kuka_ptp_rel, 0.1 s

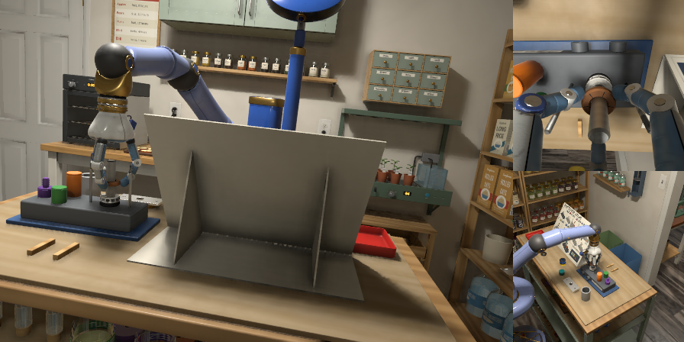R joints 18 41 40 64 -25 83 -65, 612 29 115, 0 -1 -100, 13 99 -1, 38, tips 0 -27 146, 24 13 147, -23 13 146. Torso joints 498. Base. Camera 1144 658 313, -87 -45 -18, -47 88 11

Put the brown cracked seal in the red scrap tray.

PTP_REL {A1 -0.78, A2 -0.21, A3 -0.05, A4 -3.31, A5 0.19, A6 3.18, A7 -0.66}
GRIP(22.7)
